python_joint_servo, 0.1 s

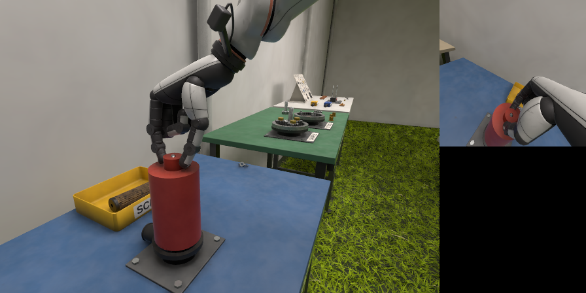R joints 12 7 109 23 36 -38, 655 -26 225, 1 22 -98, 100 -4 1, 16, tips 22 41 176, 21 93 178, 9 64 89, -14 60 80, -31 60 72. Torso joints 466. Camera 393 319 383, 41 -86 -31, -90 -43 0
arm.servo_j([0.212, 0.122, 1.911, 0.401, 0.637, -0.668])
arm.gripper.move(0.016)
arm.move_thumb(0.022, 0.041, 0.176)
arm.move_index(0.021, 0.093, 0.178)
arm.move_middle(0.009, 0.064, 0.089)
arm.move_ring(-0.014, 0.060, 0.080)
arm.move_little(-0.031, 0.060, 0.072)
torso.move(0.466)

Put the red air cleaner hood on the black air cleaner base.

arm.servo_j([0.214, 0.129, 1.917, 0.418, 0.624, -0.680])
arm.gripper.move(0.001)
arm.move_thumb(0.022, 0.060, 0.171)
arm.move_index(0.024, 0.074, 0.173)
arm.move_ring(-0.014, 0.061, 0.079)
